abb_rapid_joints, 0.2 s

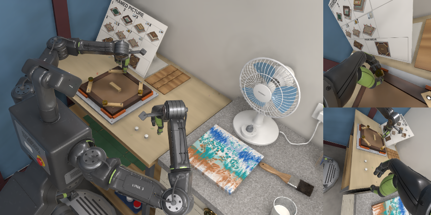R joints 101 76 -61 121 120 -85 -6, 332 -239 196, 0 0 -100, 49 87 0, 31, tips 15 24 124, 23 70 125, 6 70 125, -10 41 66, -21 39 59. L joints 97 36 -90 87 58 -99 96, 588 243 63, 1 -1 -100, -65 -76 0, 23, tips 15 -27 124, 24 -66 125, 6 -65 125, -10 -40 66, -22 -39 60. Torso joints 266. Base. Camera -357 -825 1191, 55 46 -70, 70 -71 8
T_ROB_R: MoveAbsJ [100.8,75.5,-60.6,121.2,119.6,-85.0,-5.8], vmax, fine, tool0;
T_ROB_R: g_MoveTo 30.8;
T_ROB_R: Set_thumb [15.0,23.9,124.3];
T_ROB_R: Set_index [23.3,69.7,125.1];
T_ROB_R: Set_middle [6.1,69.6,125.5];
T_ROB_R: Set_ring [-9.8,40.6,65.7];
T_ROB_R: Set_little [-21.1,39.5,59.3];
T_ROB_L: MoveAbsJ [96.7,36.3,-90.0,87.1,58.1,-98.9,96.2], vmax, fine, tool0;
T_ROB_L: g_MoveTo 23.3;
T_ROB_L: Set_thumb [15.2,-27.4,124.2];
T_ROB_L: Set_index [24.1,-66.0,125.3];
T_ROB_L: Set_middle [6.4,-65.5,125.1];
T_ROB_L: Set_ring [-9.7,-39.8,66.0];
T_ROB_L: Set_little [-21.6,-38.7,59.6];
Set_torso [266.1];
Set_base [0.0,0.0,0.0];

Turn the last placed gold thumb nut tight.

T_ROB_R: MoveAbsJ [100.8,75.6,-60.6,121.3,119.6,-84.9,-5.7], vmax, fine, tool0;
T_ROB_R: Set_thumb [15.2,24.0,124.3];
T_ROB_R: Set_index [24.1,69.9,124.8];
T_ROB_R: Set_middle [5.6,69.8,125.6];
T_ROB_R: Set_ring [-9.9,40.6,65.6];
T_ROB_R: Set_little [-21.7,39.5,58.8];
T_ROB_L: MoveAbsJ [96.4,33.9,-89.7,84.3,58.5,-103.0,100.4], vmax, fine, tool0;
T_ROB_L: g_MoveTo 17.4;
T_ROB_L: Set_thumb [15.1,-28.7,124.2];
T_ROB_L: Set_index [24.1,-61.1,125.2];
T_ROB_L: Set_middle [6.4,-63.0,125.0];
T_ROB_L: Set_ring [-9.7,-39.7,65.9];
T_ROB_L: Set_little [-21.2,-38.7,59.0];
Set_base [-0.1,0.1,0.0];
